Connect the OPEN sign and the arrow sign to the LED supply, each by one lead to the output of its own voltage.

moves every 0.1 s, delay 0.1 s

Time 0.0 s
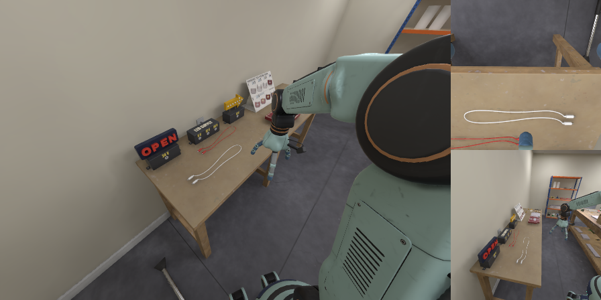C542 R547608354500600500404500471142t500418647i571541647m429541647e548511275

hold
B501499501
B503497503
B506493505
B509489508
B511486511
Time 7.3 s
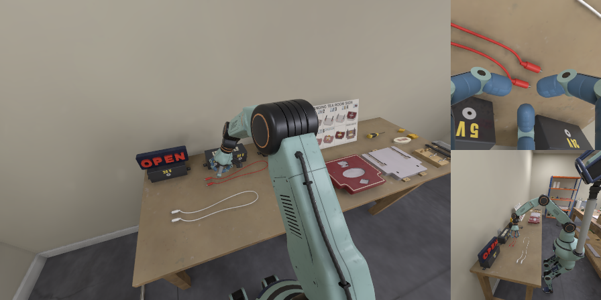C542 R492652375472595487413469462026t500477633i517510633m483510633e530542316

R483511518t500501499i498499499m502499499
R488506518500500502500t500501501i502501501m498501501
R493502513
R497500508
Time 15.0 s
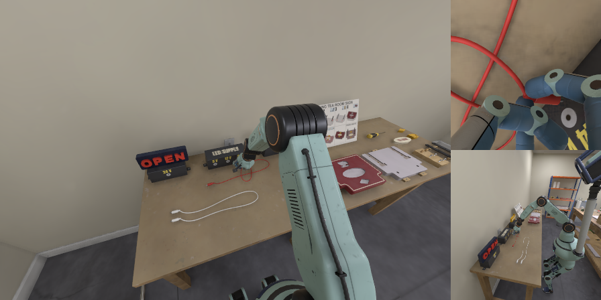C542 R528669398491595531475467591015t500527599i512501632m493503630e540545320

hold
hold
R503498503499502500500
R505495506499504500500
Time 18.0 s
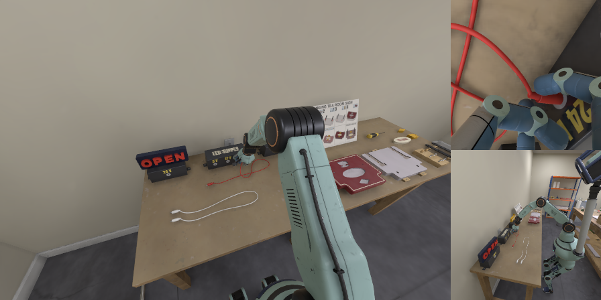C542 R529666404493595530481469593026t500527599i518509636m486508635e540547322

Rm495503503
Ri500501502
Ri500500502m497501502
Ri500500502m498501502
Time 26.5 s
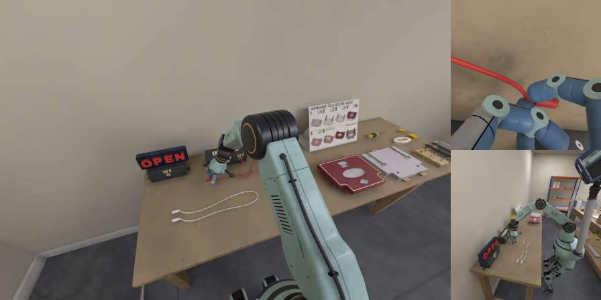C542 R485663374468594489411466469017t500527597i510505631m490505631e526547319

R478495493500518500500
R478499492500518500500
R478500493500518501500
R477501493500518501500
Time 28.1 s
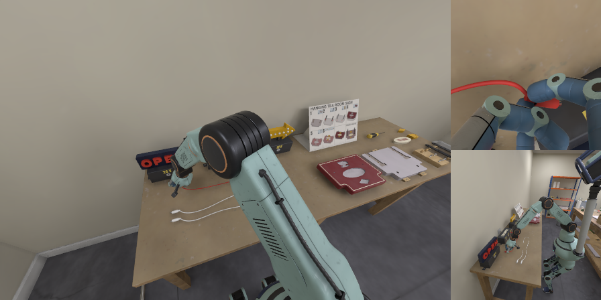C542 R445661362475594523431467564017t500527597i510505631m490505631e505542303

R478500493501519500500
R476500493500519500500
R477502494500518500500
R477504498500517501500
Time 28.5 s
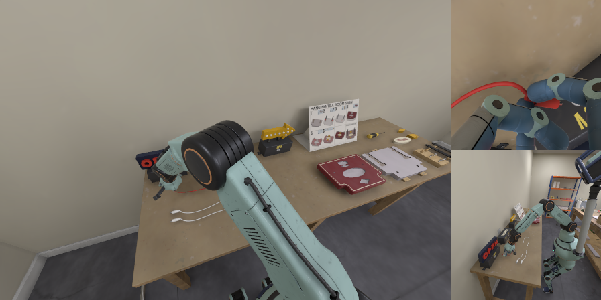C542 R436661359483594529451467581017t500527597i510505631m490505631e498546300

R479510508500514501500
R482516517500509500500
R488516519500505500500
R494511515
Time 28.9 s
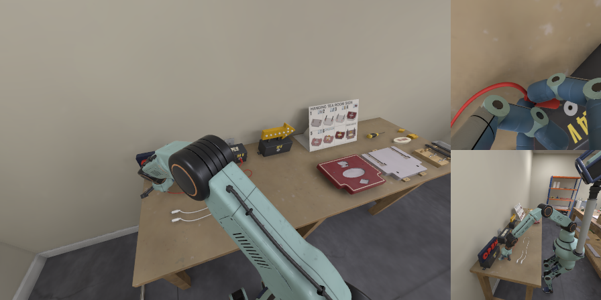C542 R427665362489594531468467589017t500527597i510505631m490505631e490555301

R498505508
hold
hold
hold
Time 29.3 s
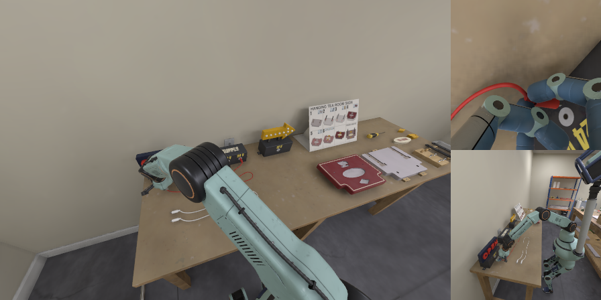C542 R425668366490594532470467589017t500527597i510505631m490505631e489560303

R502498503500501500500
R504496507499503500500
R504496510498503499500
R503498510498502499500
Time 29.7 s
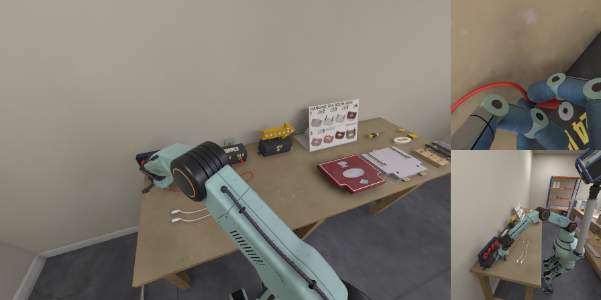C542 R426667368490595531472468590017t500527597i510505631m490505631e489560303

R501499509
R499500507
R498500507
R497499508
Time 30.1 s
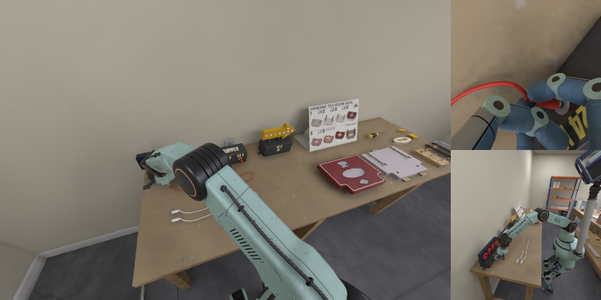C542 R426667372491595530473469591016t500527597i510505631m490505631e489563305

R497499509
R497500510
R497500510t500500501
R496500511i499504501m501504502
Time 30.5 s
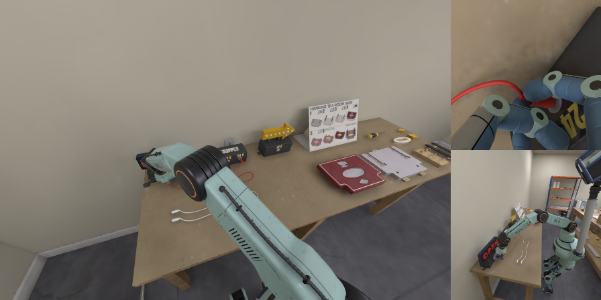C542 R425666375492595530473469591015t500527597i510500629m491500629e489566307

Rt500500502m500506503
Ri500506502
R500500501m499507503
R502500496
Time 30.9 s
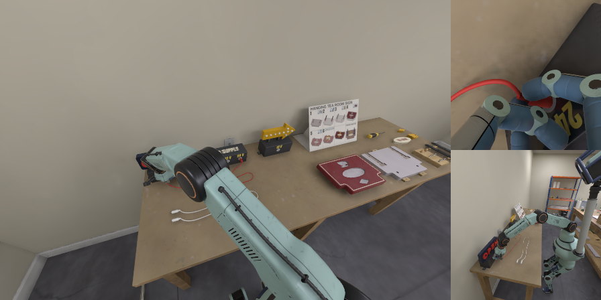C542 R425666376492595530473469591016t500527599i511499629m490498629e488568307

R503501493
R502500493t500499499i498502500m501503501
R501500495t500500498i499501500
Rt500500499i499501500m501500500
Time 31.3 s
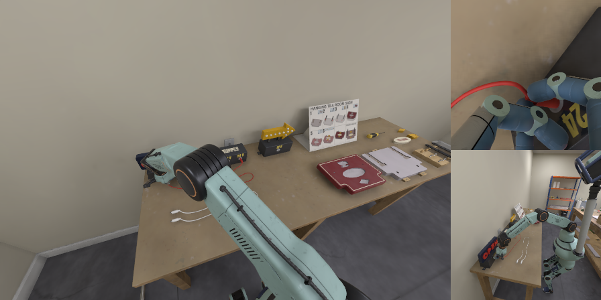C542 R426666373491595530473469591017t500527599i510505630m490505631e489565306

Ri499501500m501501500
Rt500500501i499502500
Ri505503502m495503502
Rt500501502i504502499m496502499
R500500500t500501501i507503504m493504504
Rt500500498i507504504m493504504
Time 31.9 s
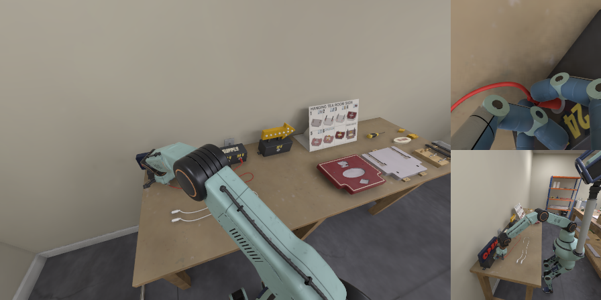C542 R426667373491595530473469591021t500527599i513508631m487507632e489564305

Rt500499499i506504504m493504504
Rt500499499i504502503m495503503
Rt500499499m498502502
Rt500500499i500500502m500501502
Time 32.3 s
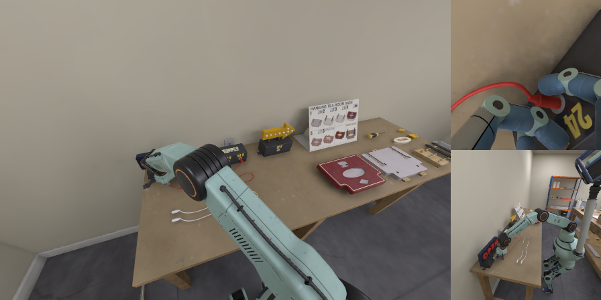C542 R426667373491595530473469591032t500527598i519511635m480511636e489564305

Ri500500502m500501502
Rt500501501
Rt500501502i501501502m499500502
Ri501501502m498501502
Rt500500502i502501502m498501502
R500499499t500490514i496498494m505497493
R502495494t500463530m505497492
R504490488t500456529i496498494
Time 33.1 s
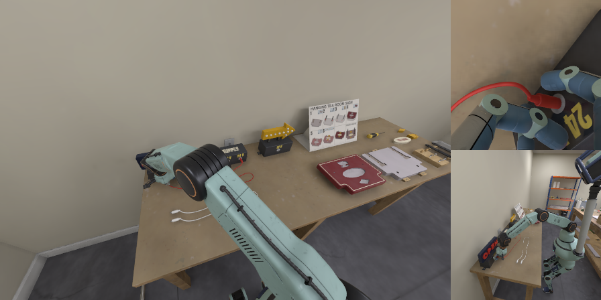C542 R426666373491595530473469591034t500526603i521512639m479512639e489564305

R508483478500498500500t500467518
R511478470500495500500t500483507i500500499
R512481471500490500500t500493503
R511489477499485500500
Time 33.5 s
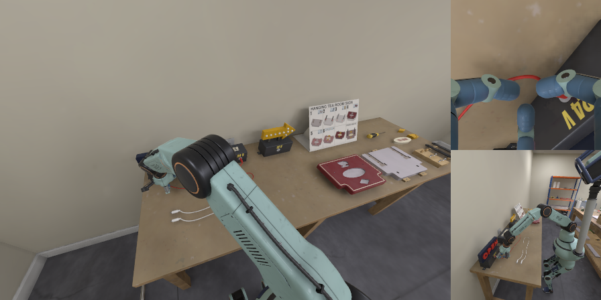C542 R429660364490595530470468590021t500484632i517510633m483510633e493552300

R509496485499483500500t500499499
R507499489500482500500
R507500490500482500500t500500499
R507500490500482500500
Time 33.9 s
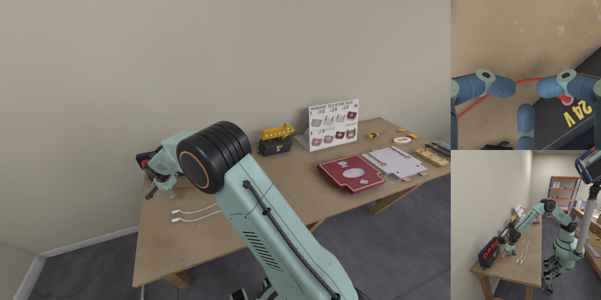C542 R433657356482595527449468580023t500480633i517510633m483510633e498543297

R507500490500482500500
R508500490500482500500
R508500490499482500500
R507500491499482500500
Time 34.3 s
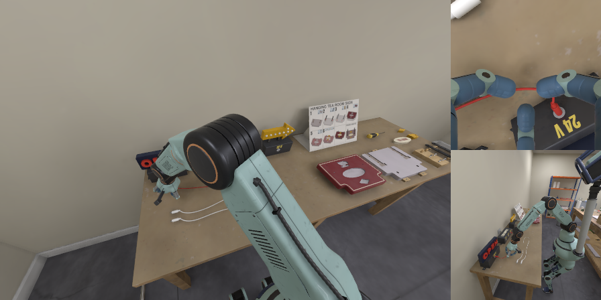C542 R436657351476595522429467563023t500480632i517510633m483510633e502540297

R506501491500482501500
R507501490500482501500
R507500490500481500500
R507500490500481500500
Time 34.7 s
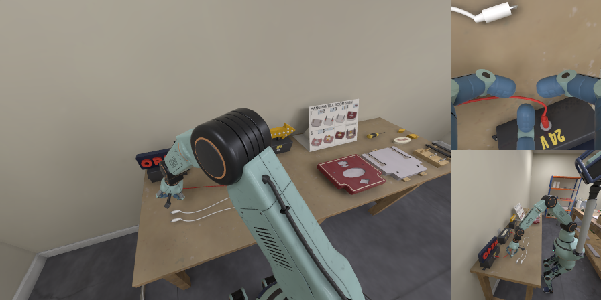C542 R439657347470594514415467542023t500480632i517510633m483510633e505537297

R507500491500482500500
R507500491500482500500
R506500490500482500500
R506500490500482501500
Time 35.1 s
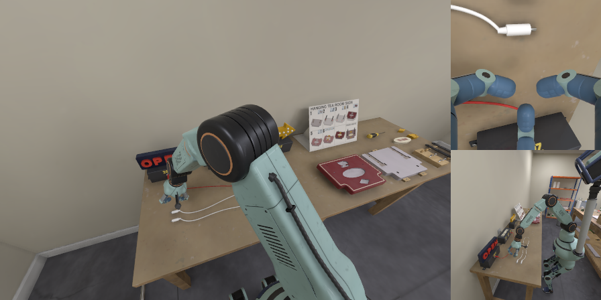C542 R442657342467594506407467516023t500480632i517510633m483510633e507536297

R507501490500482500500
R507501491500482500500
R507500491500483500500
R506500492500484500500
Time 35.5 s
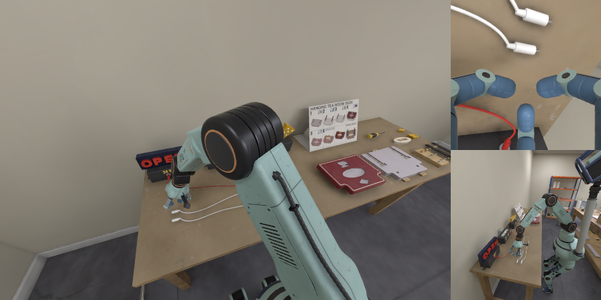C542 R445657337466594497406466490023t500480632i517510633m483510633e509535298

R504500494500488500500
R502500496499493500500
R501500498
R501501500500499500500
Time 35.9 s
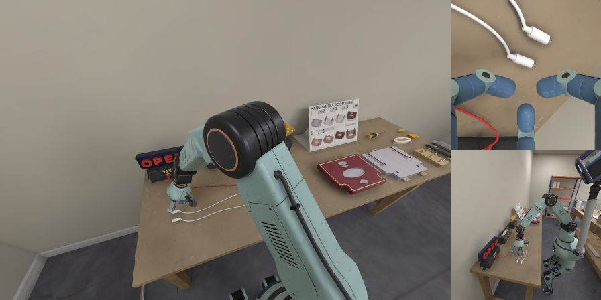C542 R447657334467594490410466473023t500480632i517510633m483510633e509535298

hold
R500500500
Rt500506503
Rt500510505
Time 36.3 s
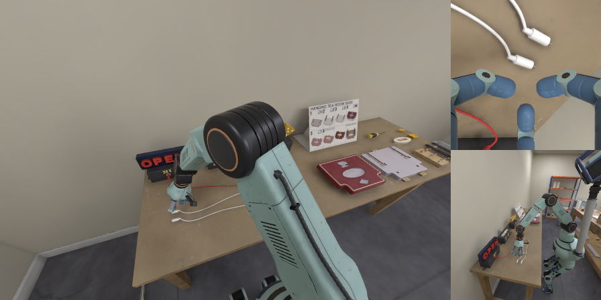C542 R447657334467594490410466473023t500481633i517510633m483510633e509535298

Rt500516497
Rt500521488
Rt500521486
Rt500519485
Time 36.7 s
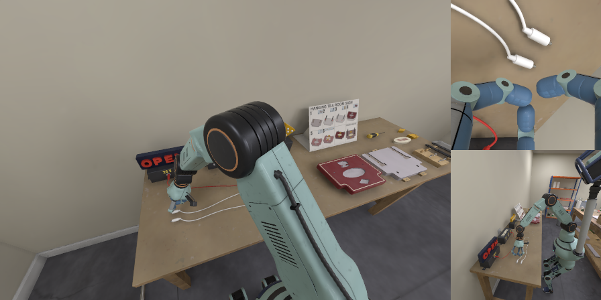C542 R447657334467594490410466473011t500501628i517510633m483510633e509535298

Rt500517483
Rt500515482
Rt500512485
hold
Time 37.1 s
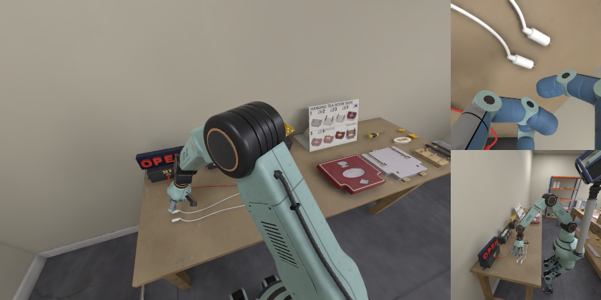C542 R447657334467594490410466473026t500523607i517510633m483510633e509535298

hold
R501505500t500501497
R501512500
R502522500500501500500t500501500
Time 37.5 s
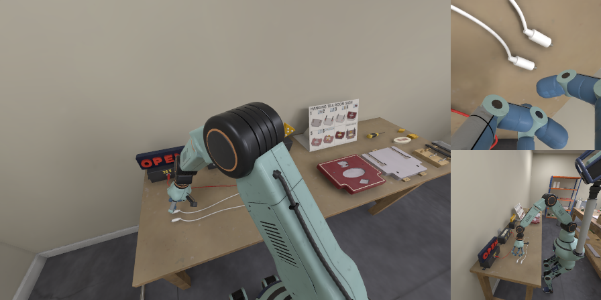C542 R447658334467594490410466473029t500528600i517510633m483510633e509535299

R502530501
R502530500500501500500t500500501
R501524500t500499499
R501517500t500499500
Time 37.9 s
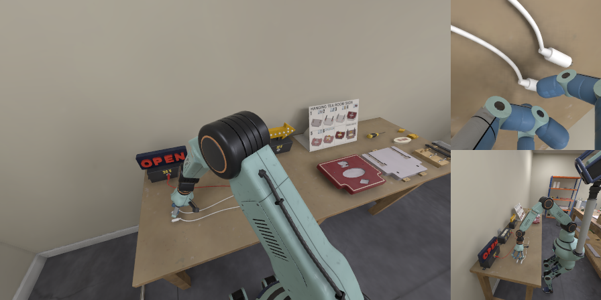C542 R448670334467594490410466474029t500528601i517510633m483510633e506542303

R501512500t500499499
R500506500t500499498
Rt500500498
hold
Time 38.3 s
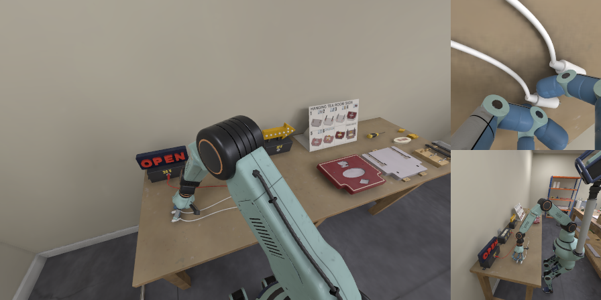C542 R448675334467594490410466474028t500527599i517510632m483510633e504545305

Rt500500501
Rt500500501i497498501m503498501
Rt500501502
Rt500501501i497498501m505497499
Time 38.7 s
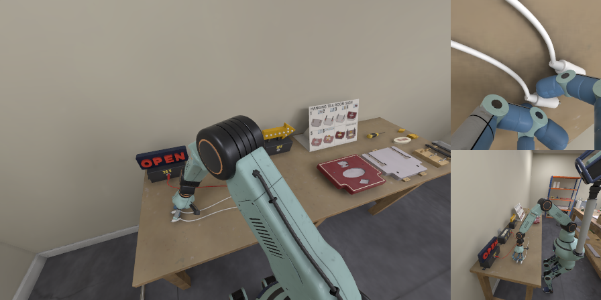C542 R448675334467594491410466474027t500527599i516510633m484509633e504545305

Rt500499498i496497499m505497498
Rt500499499i495496497m505497497
Rt500499499m505497498
Rt500500499i497498498m505497498
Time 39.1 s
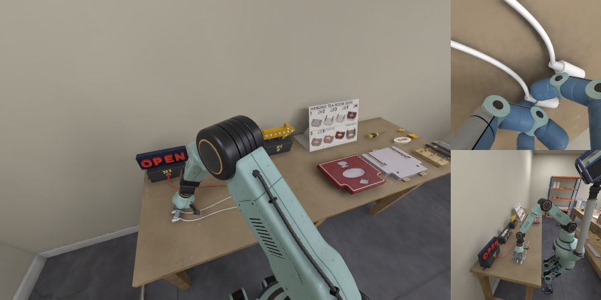C542 R448675334467594491410466474019t500527599i511506632m489506631e504545305

Rt500500499m505497498
Ri497499498m505498497
Rt500500501
Rm504499498
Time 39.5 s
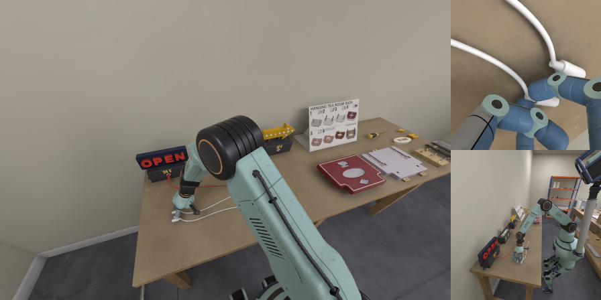C542 R448675334467594491410466474016t500527598i511505631m491504631e504545305

Rt500501502i497500499
hold
R500499500t500499498
R500493500
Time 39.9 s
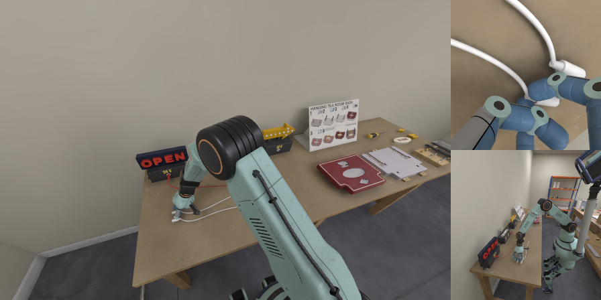C542 R448675334467594491410466474017t500528600i511505631m492504631e504545305

R501484500500501500500
R503473502500503500500
R507465505500505500500
R515474510499510500500
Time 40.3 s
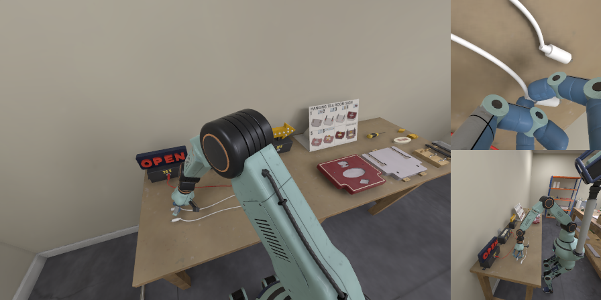C542 R449666335467594492409466477016t500526597i511505631m492504631e507540302

R522486516499515500500
R525496518500517500500
R524499518500518499500
R525500518500518499500
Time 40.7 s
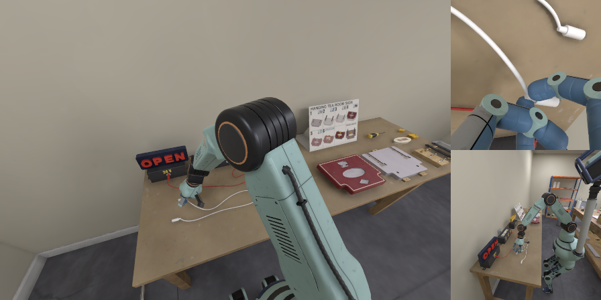C542 R458660342466594499406466498016t500526597i511505631m492504631e514534300

R525501517500518500500
R525501517500518500500
R525500518500518499500
R525501518500518499500
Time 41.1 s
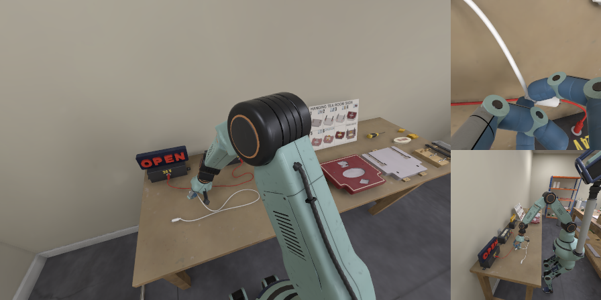C542 R470660350467594508409466524016t500526597i511505631m492504631e519532302

R524501517500517500500
R525501518500517500500
R525501518500518499500
R525501518500518499500
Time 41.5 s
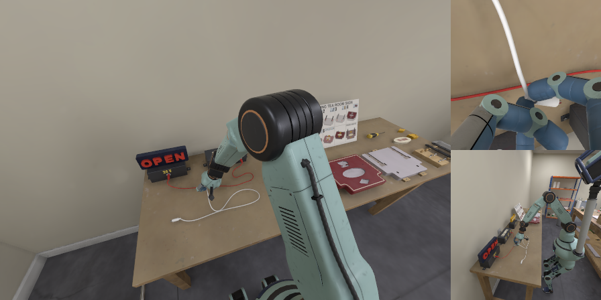C542 R480661358470594516418466547016t500526597i511505631m492504631e523532303

R525500518500518500500
R524500517500518500500
R524501518500518499500
R524501518500518499500
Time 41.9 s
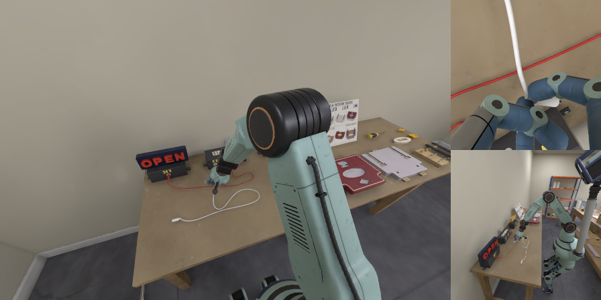C542 R491661366476594523435467568016t500526597i511505631m492504631e527531305

R525501518501518499500
R525501517501517499500
R525501518500518500500
R524502520500518500500
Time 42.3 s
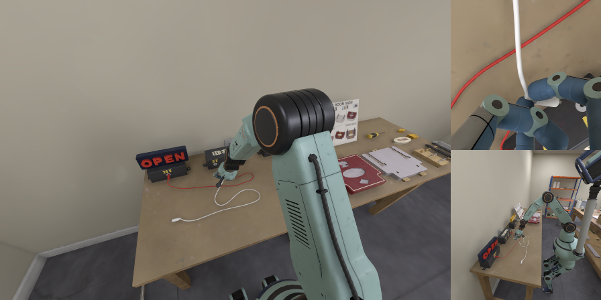C542 R502661374484594529455467583016t500526597i511505631m492504631e530532307

R521505523500517499500
R513511526500513499500
R504516528500508500500
R499514523
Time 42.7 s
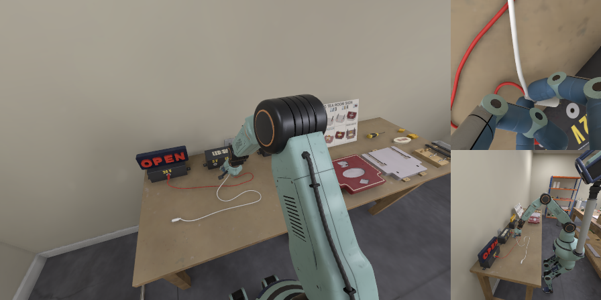C542 R510665385491595531474468591016t500526597i511505631m492504631e531537312

R497510515
R498505507
hold
hold
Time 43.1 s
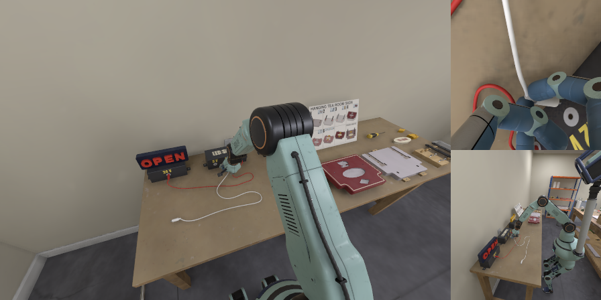C542 R509668390491595531475467591016t500526597i511505631m492504631e530543317

R502498504
R504495508
R504495510
R503496510
R501497510
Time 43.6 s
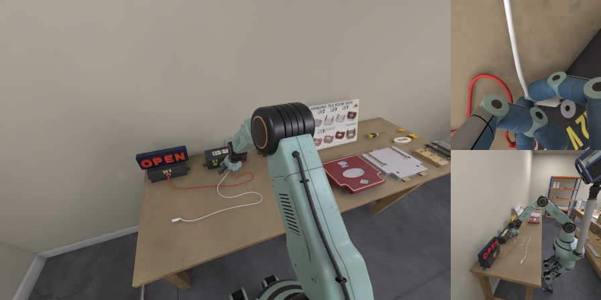C542 R510667393491595531475467591016t500526597i511505631m492504631e531543317

R499499508
R498500508
R497500508
R497499509
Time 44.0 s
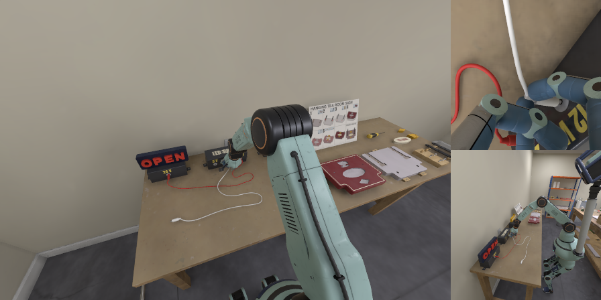C542 R510666397491595531475467591015t500526597i511504631m492503631e531545319

R497500510
R497500511t500500499
R497500511i498505501m503504500
R497500509i499506502m501505502
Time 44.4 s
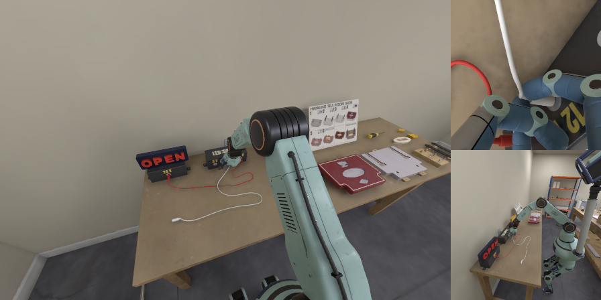C542 R509666400491595531475468591014t500526597i511499629m492499629e531547320

R498500507t500500501i500507503
R500500501m500506502
R501500496
R502500494t500501502
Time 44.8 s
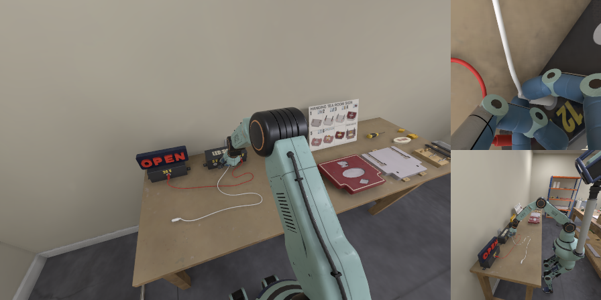C542 R509666401491594531475467591015t500526597i512499630m492499630e531547320

R502500493t500501502i498502500m502502499
R502500495t500501503m503499498
Rt500501501i497498498m503499498
Rt500500498i497498498m503500499
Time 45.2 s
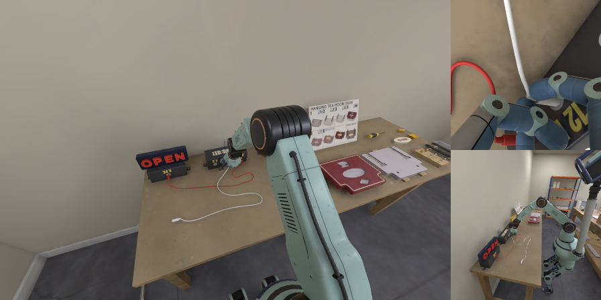C542 R510666398491594532475467591017t500527600i511506632m492504631e531546319

Rt500499499
Rt500499499i504502500m493504504
Rt500499499i504502499m496502499
Rt500500499i507503504m493504504
Ri507504504m493504504
